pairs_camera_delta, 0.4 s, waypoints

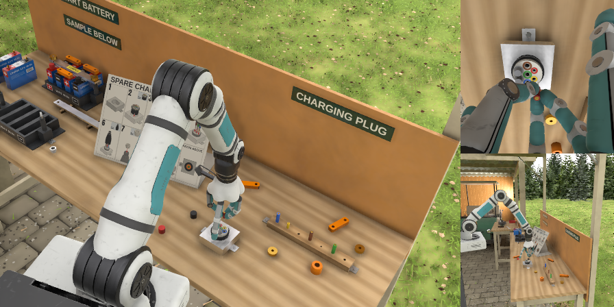R -18 179 1485, -5 76 65, 100 2 5, 4, tips 0 -10 146, 97 -31 142, 6 8 147, -6 8 147, -90 -29 145. Base. Camera 1207, 5 -76 -65

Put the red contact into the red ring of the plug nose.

position x=-11 y=+8 z=+8 rotation rx=+0.1 ry=+0.2 rz=+0.4 grip=-4 thumb thumb_x=+0 thumb_y=+8 thumb_z=-4 index index_x=+4 index_y=-1 index_z=-2 middle middle_x=-5 middle_y=-8 middle_z=-5 ring ring_x=+4 ring_y=-7 ring_z=-4 little little_x=+0 little_y=+0 little_z=+0 | base forward=+0 left=+0 turn_left=+0.0
